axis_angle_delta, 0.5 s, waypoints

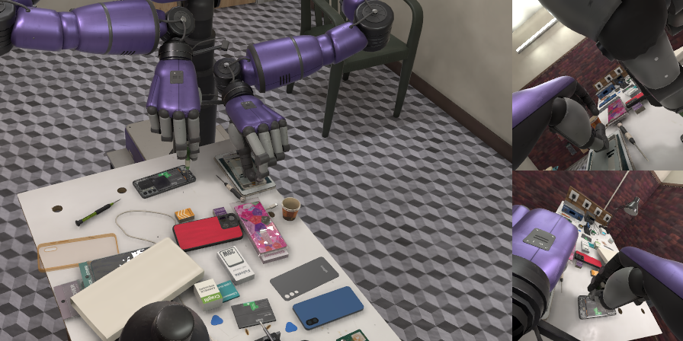R 614 -306 95, 16 -3 -99, 89 -42 16, 0, tips 28 73 217, 42 90 220, 10 88 218, -18 75 98, -39 73 89. L 764 -168 59, 62 -6 -78, -78 7 -62, 12, tips 29 -54 196, 30 -110 198, 11 -76 130, -17 -70 116, -37 -69 104. Camera 1810 -852 1126, -65 42 -64, 48 87 8

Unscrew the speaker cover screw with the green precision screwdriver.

right position: 0.6 -0.1 1.9; rotation: 0.13 0.99 -0.01 4.1; thumb: 0.0 0.9 -0.3; index: -0.2 -0.6 -0.2; middle: 0.0 -0.3 -0.2; ring: -0.1 0.0 0.0; little: 0.1 0.0 0.0
left position: 0.0 0.0 0.0; gripper: 1.2; thumb: 0.0 0.0 0.0; index: 0.0 0.0 0.0; middle: 0.0 0.0 0.0; ring: 0.0 0.0 0.0; little: 0.0 0.0 -0.1
